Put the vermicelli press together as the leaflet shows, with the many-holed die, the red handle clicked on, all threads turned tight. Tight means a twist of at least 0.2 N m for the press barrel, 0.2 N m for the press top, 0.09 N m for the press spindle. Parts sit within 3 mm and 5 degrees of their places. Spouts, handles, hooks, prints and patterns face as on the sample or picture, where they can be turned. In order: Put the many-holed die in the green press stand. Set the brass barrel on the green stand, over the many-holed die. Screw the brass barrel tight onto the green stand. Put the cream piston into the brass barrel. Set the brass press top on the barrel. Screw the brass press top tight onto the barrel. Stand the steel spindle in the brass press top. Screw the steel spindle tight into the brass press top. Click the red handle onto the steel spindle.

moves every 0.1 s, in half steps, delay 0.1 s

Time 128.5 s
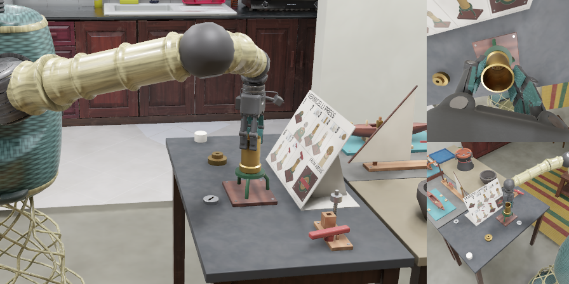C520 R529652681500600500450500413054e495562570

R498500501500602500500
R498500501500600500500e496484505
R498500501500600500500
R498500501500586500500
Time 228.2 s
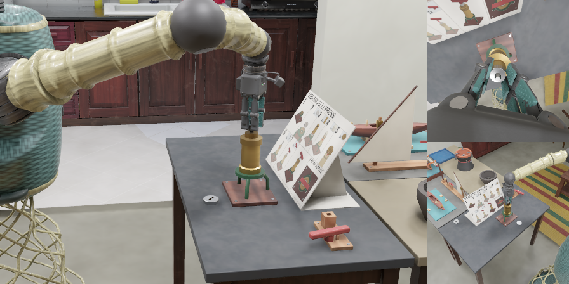C520 R529637681501600500443500418028e490549572

R497502499500604500500
R497502499500606500500
R497502499500606500500e492472513
R497502499500586500500
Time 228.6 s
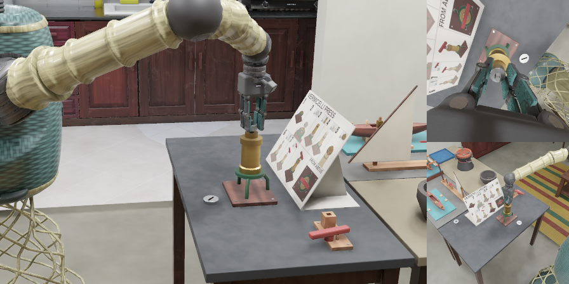C520 R528638681500600500401500484028e488543574

R498500501500560500500
R498500501500532500500
R498500501500512500500
hold
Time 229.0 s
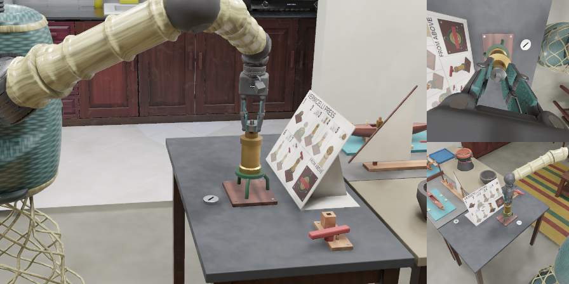C520 R528638681500600500401500513028e487540576

hold
R498500501500494500513
R498500501500482500500
R498500501500448500500
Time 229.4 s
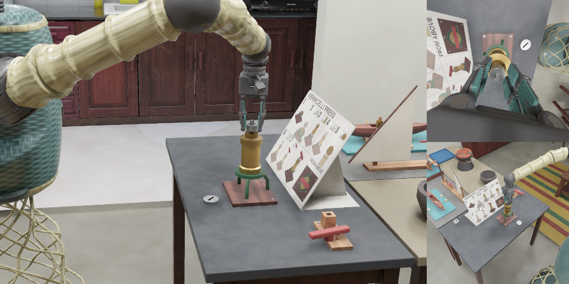C520 R528638681500600500400500507041e488540575

R500498500500414500500
R500500500500398500500e511536483
R500500500500396500500
R500500500500396500500
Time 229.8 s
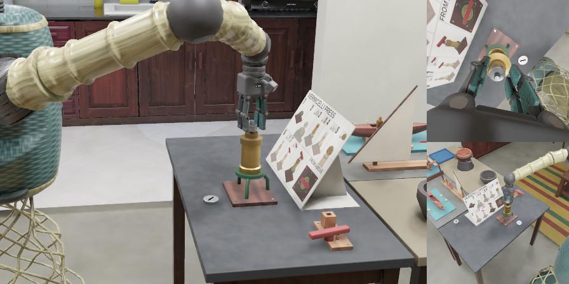C520 R528638681500600500420500440042e490547572

R498500501500396500500
R499500503500396500500
R500500500500396500500e509532489
R500500500501396502500
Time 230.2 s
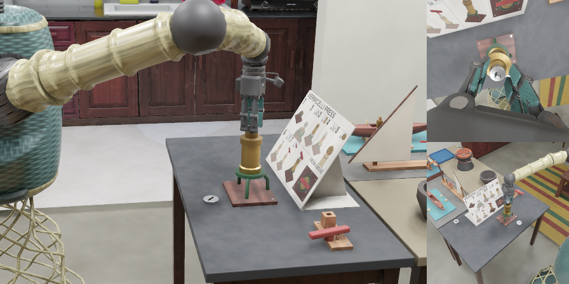C520 R528638681500600500487500401042e491553570

R500500500501396502500
R501498502500396500500
R498500501500396500500
R498500501500396500500
